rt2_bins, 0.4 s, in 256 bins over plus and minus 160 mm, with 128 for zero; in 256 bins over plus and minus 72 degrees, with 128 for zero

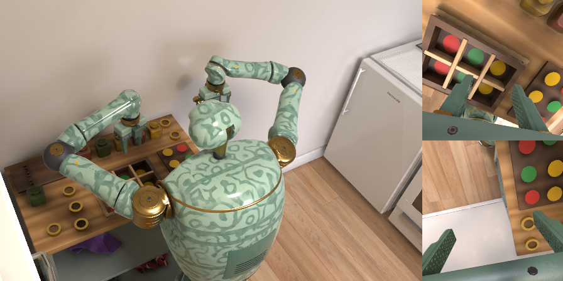R 431 -200 1065, 0 0 -100, 0 100 0, 110. L 435 138 1026, -1 -1 -100, 27 -96 0, 55. Base. Camera -627 591 2238, 56 -43 -71, -52 -85 10

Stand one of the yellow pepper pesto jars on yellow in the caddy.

0 128 128 128 128 128 128 0 195 119 123 128 127 161 120 128 128 128
